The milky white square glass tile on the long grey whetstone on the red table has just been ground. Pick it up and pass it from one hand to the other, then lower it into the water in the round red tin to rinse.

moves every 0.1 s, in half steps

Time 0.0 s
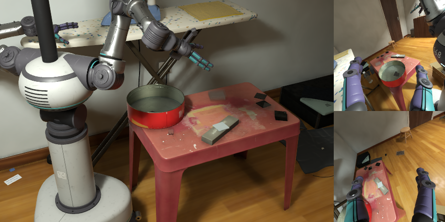C532 R530617516582550528519523405083t500450596i508549597m492549597e470587553 L407634613598512482479538410083t500550596i508451597m492451597e316636597

hold
R502514499495496498500t500504500i500496500m500496500 L506504499510504501500t500496500i500504500m500504500
R506538499487490498500t500507500i500493500m500493500 L518512499524510502500t500493500i500507500m500507500
R513566502476484498500t500510500i500490500m500490500 L531522498541518504500t500490500i500510500m500510500
R517590506467480498500t500511500i500490500m500490500e541514495 L545530498558526504500t500489500i500511500m500511500
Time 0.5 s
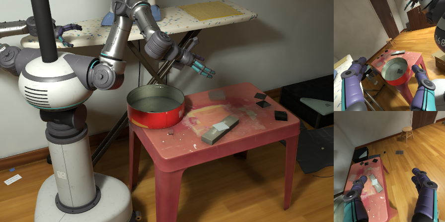C532 R532627517580552529528510404070t500458596i508540597m492540597e472588552 L412638613595519476470557424071t500542596i508459597m492459597e319633601

R520608514461476499500t500509500i500489500m500489500e553522500 L554534497571530504500t500491500i500511500m500511500
R520618523455472502500t500507500i500489500m500489500e557530507 L560540496580532503500t500493500i500511500m500511500
R519618533452472504500t500505500i500489500m500489500e557540523 L564542496583534501500t500495500i500511500m500511500
R518616545450476505500t500505500i500489500m500489500e551550542 L567544497585534500500t500495500i500509500m500509500
R517610559450480505500t500506500i500489500m500489500e536560564 L570544497584534498500t500494500i500505500m500505500
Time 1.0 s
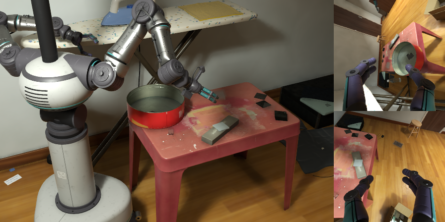C532 R537659526573565521549473417045t500468597i508525597m492525597e487597556 L429650612586542471455589495046t500532596i508474597m492474597e336625614

R516604569449482508500t500507500i500489500m500489500e518570584 L570546497586536497500t500493500i500503500m500503500
R513596580450486510500t500508500i500495500m500495500e493580601 L571548496586536497500t500500499i500503500m500503500
R512588590452490509500t500508499i500496499m500496499 L574546497585536496500t500489498i500512497m500512497
R509580601453494506500t500509499 L575548499584538494500t500501500i500501500m500501500
R506574609455498505500t500506500 L577550498585542496500t500498500
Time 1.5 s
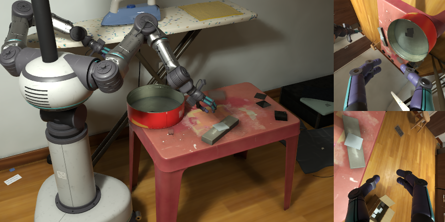C532 R540683549566575495559444442025t500480596i508517597m492517597e482618582 L449663612579559483471561573033t500525596i508481596m492481596e361617620

R502566614456502504500t500505500i500499500m500499500 L579550497586544497500t500500501i500495501m500495501
R502558618458504499500t500506499i500494499m500494499 L581550498584544498500t500498500
R502544614460504495500t500501500i500499500m500499500 L578548500578542500500
R503534606465506495500e516506496 L571544499570538502500
R502522589472506495500i500502501m500502501 L559536499559530503500
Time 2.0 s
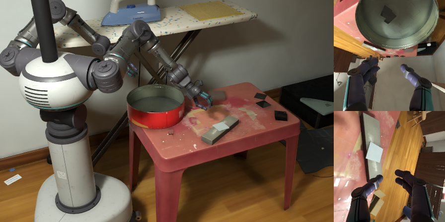C532 R541696579567566467556425464020t500484596i508515596m492515596e474626589 L469676612575566498507495600036t500524596i508477597m492477597e394610608

R498516565479504496500 L546528499546522504500
R499508539488502495500 L527516499527514503500
R499502514495502498500 L511506499
hold
hold
L500500500500500500500
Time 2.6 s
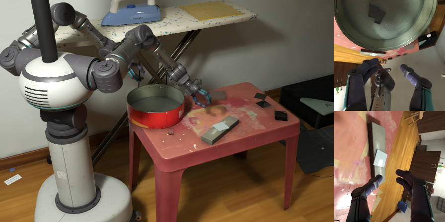C532 R540698586568562461554422469021t500483596i508516597m492516597e476630589 L475679612574567503515478596036t500524596i508477597m492477597e405611600

hold
R500500500
R500510500e498514501 L499510498e498512501
R500528500e498530501 L499528498e498528501
R502542499e500542500 L500542500e500542500
R502546499e500546500 L500548500e502546499
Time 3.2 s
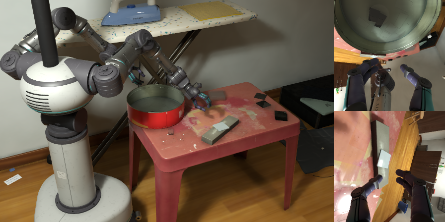C532 R541704586568562461554422469021t500483596i508516597m492516597e476636590 L475685612574567503516478596036t500524596i508477597m492477597e405617600

R500544500e500546500 L500546500e500544500
R500536500e498536501 L498534501e497538502
R500520500e499522498 L498518501e495522503
L499506498e498508501
hold
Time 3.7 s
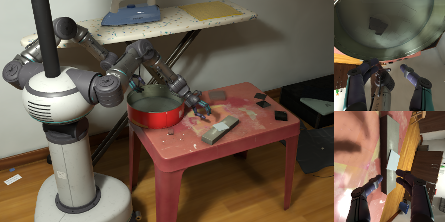C532 R541711586568562461554422469021t500483596i508516597m492516597e476644590 L474692612574567503515478596036t500524596i508477597m492477597e404625601

hold
L500500500
hold
R504508495
R513522490
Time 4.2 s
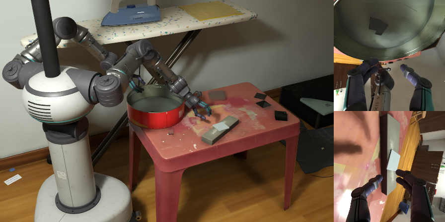C532 R541713585568562460554422469021t500483596i508516597m492516597e476645590 L474692612574567503515478596036t500524596i508477597m492477597e404624601

R522534485
R525538483
R527532483
R525522483
R519514489
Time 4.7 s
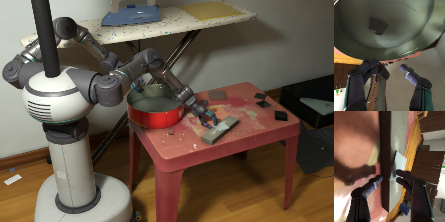C532 R548721581568562460554422469021t500483596i508516597m492516597e482653588 L474692612574567503515478596036t500524596i508477597m492477597e404624601

R509510495
R500508500
R492504507
R489502509
R487500510i500498499m500498499
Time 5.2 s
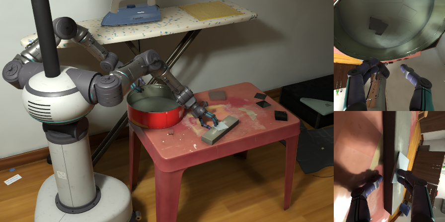C532 R547722582568562461554422469024t500483596i508518598m492518598e483654588 L474692612574567503515478596036t500524596i508477597m492477597e404624601

R491498508i500497499m500497499
R498494501
R502494499i500497499m500497499
hold
R500498500i500499500m500500501
Ri500501500m500501500
hold
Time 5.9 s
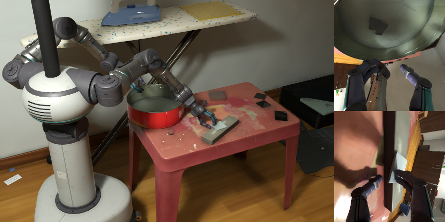C532 R547721582568562461554422469021t500483596i508515596m492516597e482653588 L474692612574567503515478596036t500524596i508477597m492477597e404624601

R503498498t500504500i500497500m500496500
R507496496t500505500i500496500
R506496494t500505500m500495500
R504496495t500505500i500496500m500495500
R503496498t500505500i500496500m500495500
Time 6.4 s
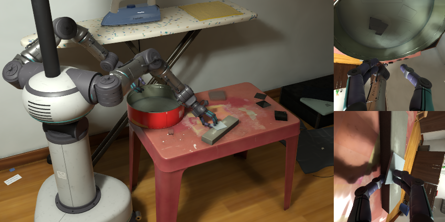C532 R548720581568562461554422469010t500489596i508511596m492510597e483653587 L474692612574567503515478596036t500524596i508477597m492477597e404624601

R502496499t500505500i500496500m500495500
R500494500t500505500i500496500
R500492500t500500499i500495500m500500499
R500486500501496502500t500505498i500497499m500495498
R498476501502492503500t500512494i500492496m500490496 L499500503501502497500
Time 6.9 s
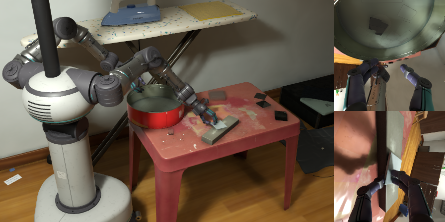C532 R548718581568563462555422470004t500492596i508508597m492508596e483651587 L474692612574567503516478596036t500524596i508477597m492477597e404624601

R495468503505482504500t500517491i500489494m500487494 L497500506502504496500e495504507
R491462508507470508500 L495500507504506495500e493504511
R484456512507460512500i500488494m500488494 L496500509505508493500e492506514
R478454515509452516500m500487494 L496500509507508492500e492506514
R471456518511446515500i500487493m500486493e444476515 L494498510507508492500e490506515
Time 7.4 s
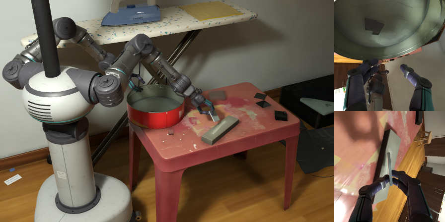C532 R544707585569572491570430487000t500496594i508507596m492506596e475639589 L473693614578562501520473594036t500524596i508477597m492477597e403626604

R463460521511442515500e443490516 L494498510508510491500e487506517
R456462525512438514500i500486493e455490509 L494498510508510491500
R451466528512438514500m500485492 L496496509507510492500
R447470528514438513500 L496494509507510492500
R443474530514440513500 L495492507508510491500
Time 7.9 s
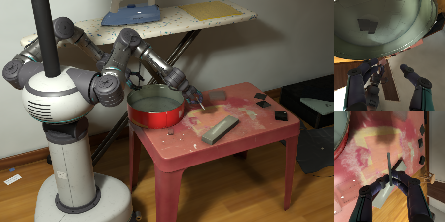C532 R531698592552578535576439522000t500496594i508507596m492506596e464635590 L472691617583556498526464590036t500524596i508477597m492477597e399628608

R439478530516440512500e502462483 L496492505508510491500
R434480530516440512500e508456477 L497490506507510489500
R428482531516440512500 L497488506507510489500
R425484533518442511500 L498488504507510492500
R419486536519442512500 L497488502507512492500
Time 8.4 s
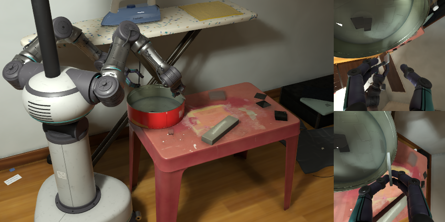C532 R512693601516573566561440552000t500496594i508507596m492506596e464626586 L471689618587548493531455584036t500524596i508477597m492477597e397628610

R415486537519444512500e504478486 L497486502508512491500
R415486537517446513500e503474485 L497486499507510492500
R419484536517452513500e498478485 L497486499507508492500
R431484532513462511500e500478484 L498488501505506493500
R447482523509472508500t500512494i500486492m500485491e498480485 L500490500504506495500
